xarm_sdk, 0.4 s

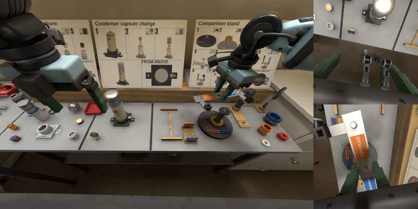R 522 -241 184, 0 1 -100, 97 23 0, 32. L 383 199 262, 0 0 -100, 0 -100 0, 110. Base. Head 1 49. Camera 217 1 465, 66 1 -75, 2 -100 0
right.set_servo_cartesian([521.8, -241.0, 184.1, 180.0, -0.5, 103.5])
right.set_gripper_position(245)
left.set_servo_cartesian([383.0, 199.4, 261.6, 179.7, 0.0, 0.0])
left.set_gripper_position(850)
base.move(0.0, 0.0, 0.0)
head.move(1.1, 48.8)

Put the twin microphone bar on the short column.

right.set_servo_cartesian([527.3, -282.1, 166.9, 179.9, -0.4, 88.7])
right.set_gripper_position(169)
left.set_servo_cartesian([383.1, 199.4, 261.5, 179.8, 0.0, 0.0])
head.move(1.2, 48.7)
